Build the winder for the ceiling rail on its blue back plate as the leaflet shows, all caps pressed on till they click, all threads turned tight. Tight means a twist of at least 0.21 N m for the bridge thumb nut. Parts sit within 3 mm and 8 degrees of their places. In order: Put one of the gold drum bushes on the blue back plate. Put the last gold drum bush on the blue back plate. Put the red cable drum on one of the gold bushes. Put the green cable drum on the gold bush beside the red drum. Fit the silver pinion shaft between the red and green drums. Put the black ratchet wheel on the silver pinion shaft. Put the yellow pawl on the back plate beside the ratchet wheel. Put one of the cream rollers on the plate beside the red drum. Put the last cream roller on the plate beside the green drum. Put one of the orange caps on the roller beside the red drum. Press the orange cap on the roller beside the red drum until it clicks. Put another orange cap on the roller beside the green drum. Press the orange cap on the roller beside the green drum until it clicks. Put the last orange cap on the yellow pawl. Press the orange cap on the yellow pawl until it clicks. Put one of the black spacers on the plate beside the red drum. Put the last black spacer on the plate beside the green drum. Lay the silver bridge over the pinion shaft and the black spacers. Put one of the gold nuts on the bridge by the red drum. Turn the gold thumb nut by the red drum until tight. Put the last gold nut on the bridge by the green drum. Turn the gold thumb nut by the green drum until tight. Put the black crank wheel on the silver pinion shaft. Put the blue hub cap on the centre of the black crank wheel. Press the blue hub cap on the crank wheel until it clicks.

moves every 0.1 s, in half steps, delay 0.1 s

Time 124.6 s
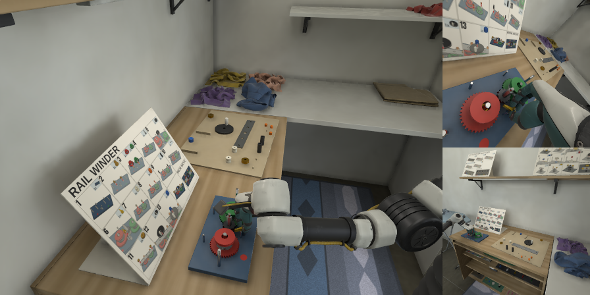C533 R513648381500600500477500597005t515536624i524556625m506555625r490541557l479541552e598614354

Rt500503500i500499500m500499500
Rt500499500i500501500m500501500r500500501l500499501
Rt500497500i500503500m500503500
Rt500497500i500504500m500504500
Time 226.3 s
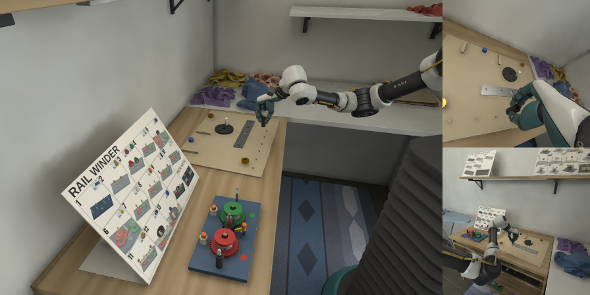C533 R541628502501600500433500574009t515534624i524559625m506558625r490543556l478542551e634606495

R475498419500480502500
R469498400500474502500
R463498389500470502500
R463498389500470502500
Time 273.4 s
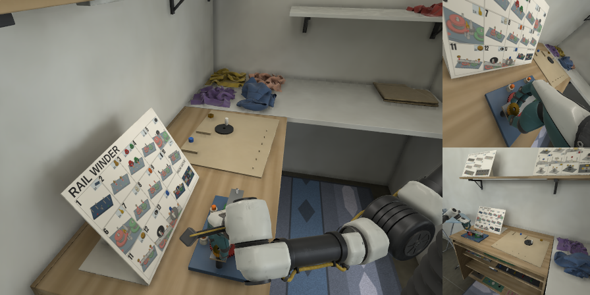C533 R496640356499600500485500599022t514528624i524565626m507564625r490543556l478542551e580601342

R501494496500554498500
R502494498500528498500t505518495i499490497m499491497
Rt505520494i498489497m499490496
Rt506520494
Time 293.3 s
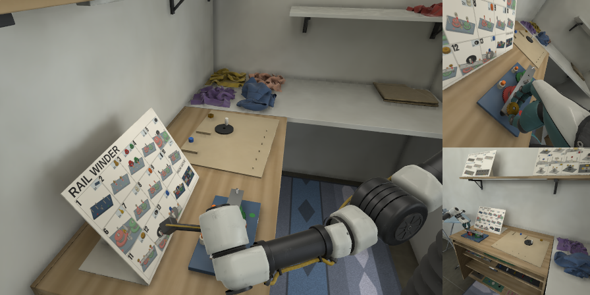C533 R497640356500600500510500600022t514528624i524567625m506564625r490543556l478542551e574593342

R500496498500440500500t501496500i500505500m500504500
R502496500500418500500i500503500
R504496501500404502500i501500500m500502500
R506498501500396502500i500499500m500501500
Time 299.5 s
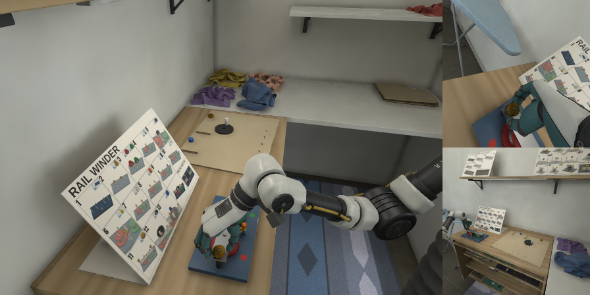C533 R496640357500600501411500454033t515523624i524571626m507571625r490541565l478539559e590617371

R500496500498392498500
R500494500498394498500
R502494498498404500500t500504500i500494500m500495500
R502492498498420500500
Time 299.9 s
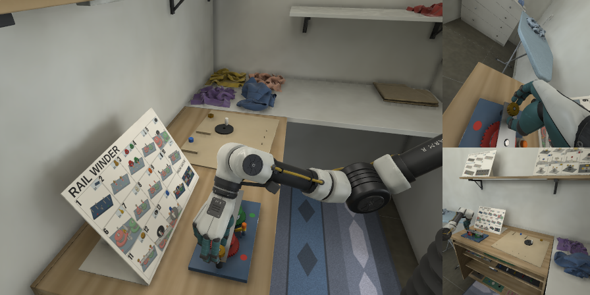C533 R496641357500600501460500408033t515523624i524571626m507571625r490540566l478539559e580607376

R504494497500446500500t500504500i500494499m500495500
R504494497500476500500t500504500i500498499m500496500
Rt500506499i499494499m499497499
Rt502522493i498487497m499491496r500500498l501500498
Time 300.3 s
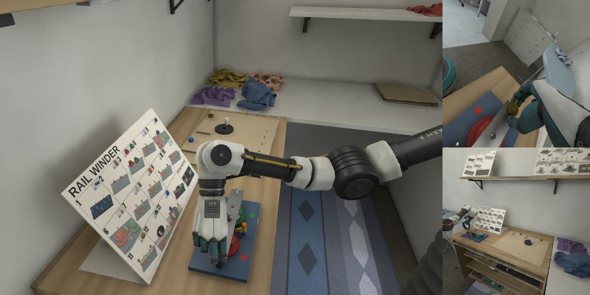C533 R495640356499600500500500400025t515526624i524566626m507565625r490540566l478539559e571595373

R504496499500510500500t504535485i497480493m499485492r500500497
R504496499500526500500t503527490i498484494m500489495r500500497l501500497
R504496499500546500500t504525491i498483494m500490496r500500497
R504496499500566500500t505523492i498484495m500491497r500500497l500500498
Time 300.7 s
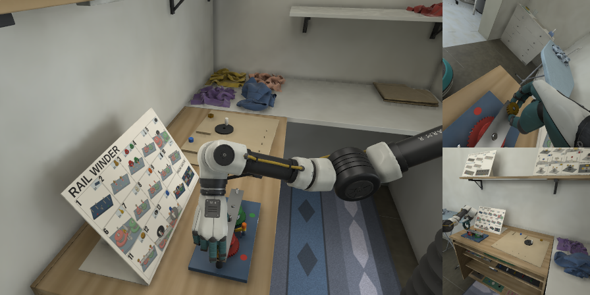C533 R495640357500600499488499401020t513529624i524565625m506563624r490540563l479540557e575601375

R504496499500576500500i497485495r500500497l500500498
R506496499500578500500r500501497l500501498
R506496497500572500500t506522493r500501497l500501498
R504496497500558500500t506521493i497485496m500491497l500501498
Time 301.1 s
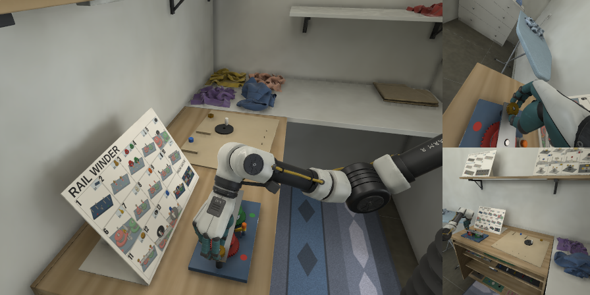C533 R496640357500600500439499421020t513529624i525565626m506563624r490541559l479540554e586613376

R504496497500538500500t506519494i497486496m500492497r500501498l500501498
R504496497500518500500t506518494i498487496m500493497l500501498
Rt505516495i498488496r500501499
Rt505515496i498489497m500495498r499501499
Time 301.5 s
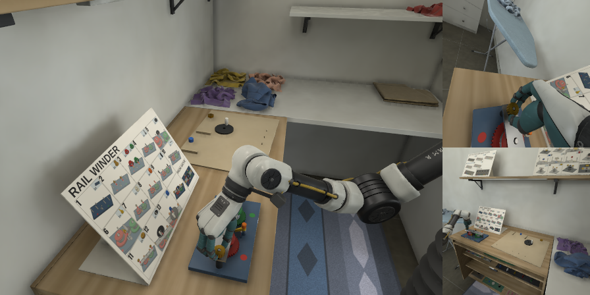C533 R496640357499600499422499437021t514528624i524565626m506563625r490542557l478542551e589616374

Rr499501499
R504496497502504500500t506527490i497483494m499490496r500501500l500500501
R504496497502512500500t508539481i496476490m499483492
R504496497500524500500t508540481i496475490m499483492l501500500
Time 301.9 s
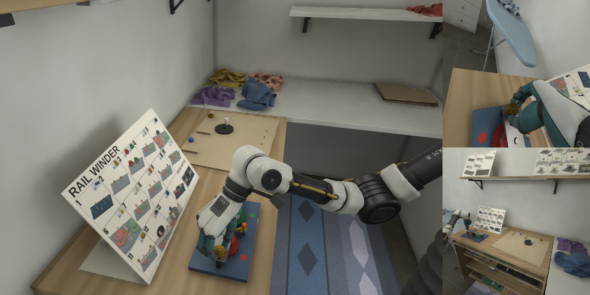C533 R496640357499600499421499438021t514528624i524565626m506563624r490542556l478542551e589616373

R503496495500534500500t508540481i496474490m500483492
R503496495500540500500t508540480
R503496495500542500500t508540481
R505496495502542500500t508538482i497475490m499485493
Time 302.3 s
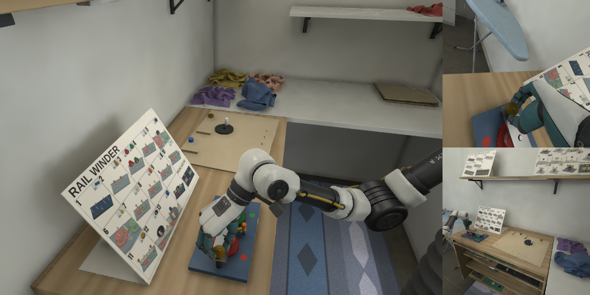C533 R496640357499600499409499458019t514529624i523565626m506562624r490543556l479542551e592618370

R505496495502542498500t508536484i497476491m499486494
R503496495500542498500t508533486i497478492m499487494
R503496495500542500500t508532487m500487495
R503496493502544500500t507531487i497479492m500489495
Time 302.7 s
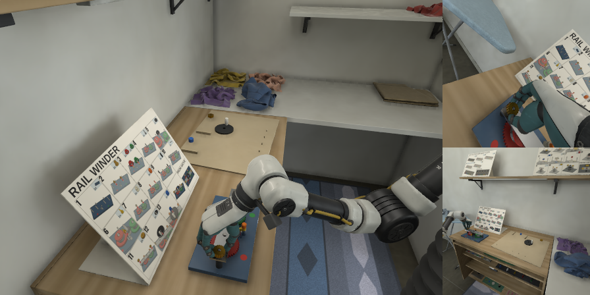C533 R496640357500600499401500487020t514529624i523565626m505562624r490543556l479542551e594620363

R503496493502542500500t507530488
R503496493500542500500i497480493
R503496493500542500500
R501496494500544498500
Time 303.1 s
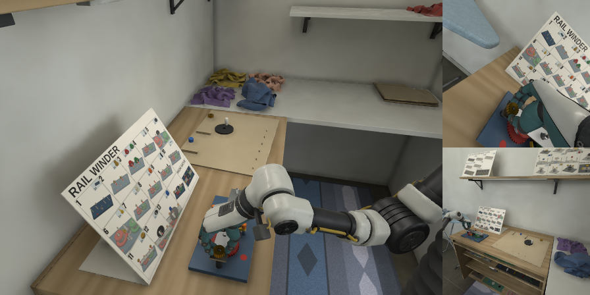C533 R496640357499600499402499521020t514529624i523565626m505562625r490543556l479542551e596619354

R501496494502542498500
R501496494502538500500
R501496494500532500500
R501496496500520500500
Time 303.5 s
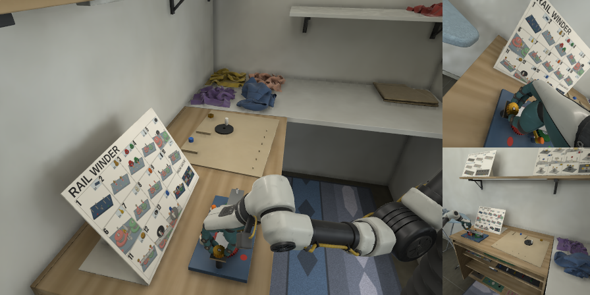C533 R496640357499600500412499548020t513529624i523565626m505562625r490543556l479542551e594617350

Rt508531488i498479492
hold
R501496496500502498500
hold
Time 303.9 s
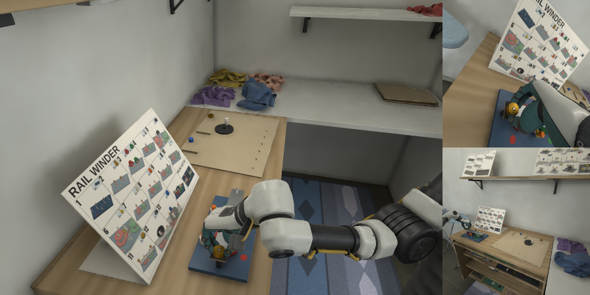C533 R497640357499600500416499553020t513529624i525565626m505562624r490543556l479542551e594617349

hold
R501496494500508500500
R501496494500518500500
R501496494500528500500t510530488m500489496
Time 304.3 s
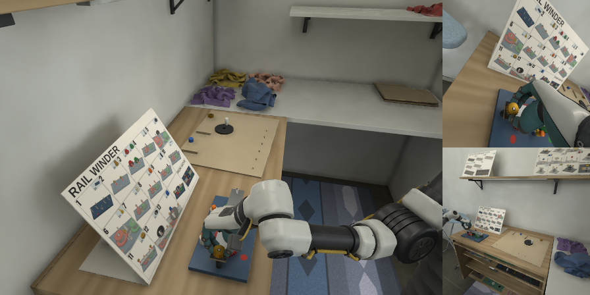C533 R496640357499600499417500556019t513529624i525564626m505562624r490543556l479542551e593617349

R501496494500534498500
R501496494502530498500
R501496496502524500500
R501496496500514500500t513530488
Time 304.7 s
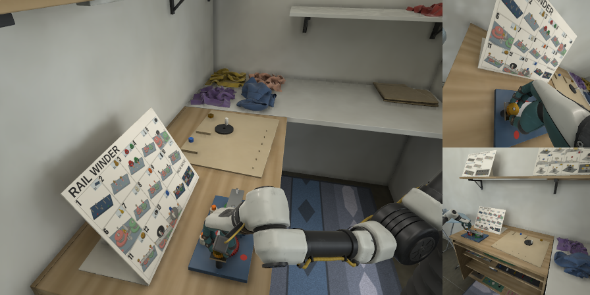C533 R497640357500600500432500573019t511529624i525564626m505563625r490543556l479542551e591614346

hold
hold
R501496496500508500500t514530488
R501496496500518500500
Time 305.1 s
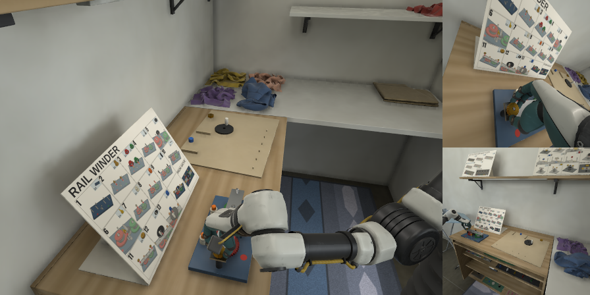C533 R497640357499600500435500576019t511529624i525564626m505562625r490543556l479542551e590613345

R499496494500528498500
R499496494500534498500t514530488i495479492
R499496494500534500500
R501496496500526500500
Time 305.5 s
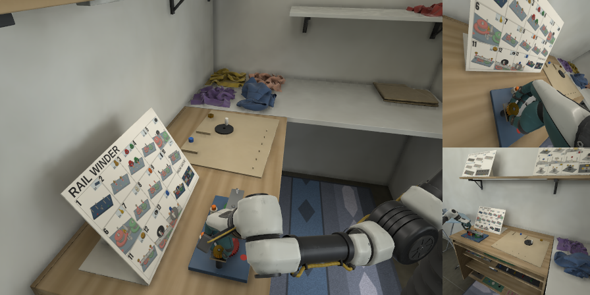C533 R497640357499600500452500588020t512529624i524564626m505562625r490543556l479542551e586609344

R501496496500514498500
R501496496500506498500t516531487
hold
R501496496
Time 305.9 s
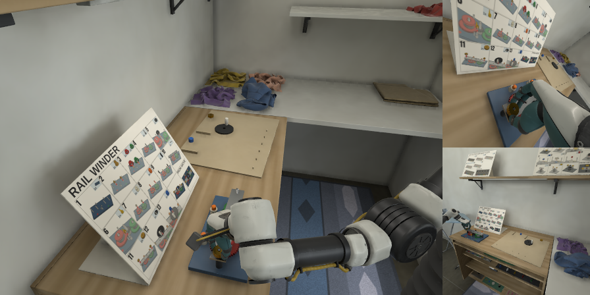C533 R497640357500600500460500592020t512529624i524565626m505563625r490543556l479542551e585608343

R501496496500502500500
R501496496500510500500t507532487m500486494
R501496496500518500500t506534486i497478492
R501496496500528498500
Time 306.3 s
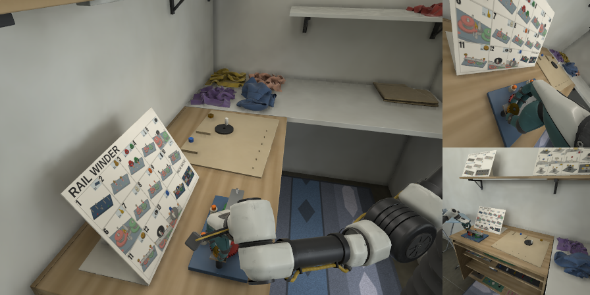C533 R496640356499600500464500593019t523530624i523564626m505563625r490543556l479542551e584606343

R506496497500534498500t497529488m501485493
R509496496500534498500t491519492m501484492
R511496492500526498500t488504499i499490496m500490495
R510494488500514498500t488497502i499494497m500494497
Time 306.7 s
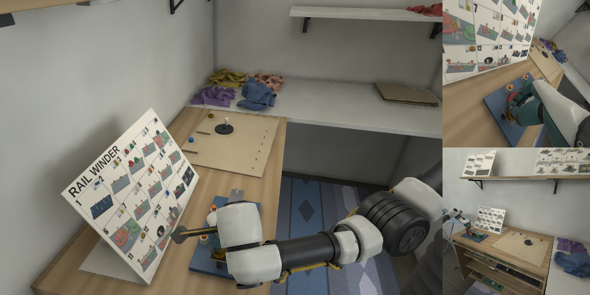C533 R495641358499600500483500599000t530552616i523557624m506560624r490543556l479542551e580602343

Rt488494503i499496498m500495498
Rt488490504i500498499m500497499r500500499
Rt488489505m500497499
Rt488491505i500495500m500494499
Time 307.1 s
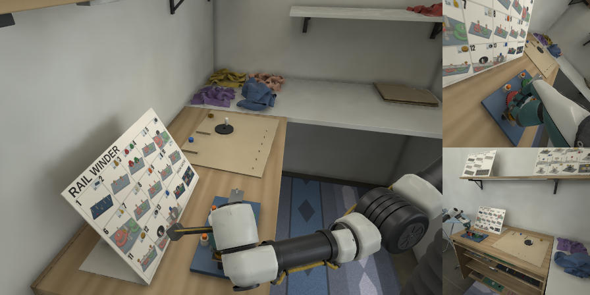C533 R496640357499600500489500599000t528550617i523557624m506561624r490543556l479542551e579600342

Rt492491505i500496500l499500500
Rt492486506i500501500m500499499r500499502l500499501
Rt490478506i500509500m500506499r500498506l500499503
Rt490472506i501515500m500511500l501497506
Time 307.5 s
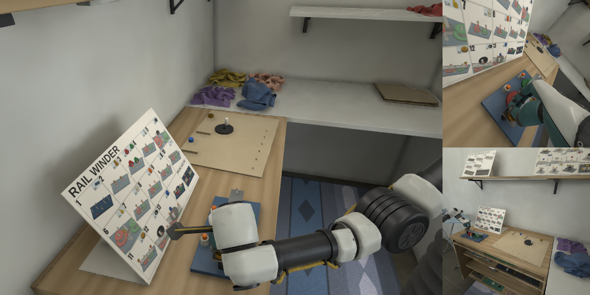C533 R496640357499600500490500599000t528549618i523558625m506561625r490542557l478541552e579600342

Rt489471506m500511500l501498507
R509506494500498498500t487473505m500506501r500500502
Rt490487501r500500502l500500502
Rt497499500r500500502l500500501
